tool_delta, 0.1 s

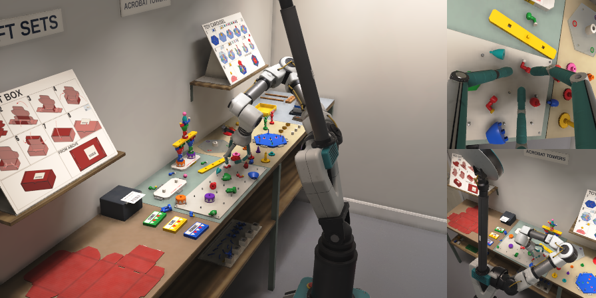R 35 943 2024, -26 85 46, 68 -17 71, 35, tips 0 -24 200, 20 12 200, -21 12 200. Camera 1002, 0 40 91, 100 0 0

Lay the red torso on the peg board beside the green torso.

R524557532485490513501t500500500i500500500m500500500
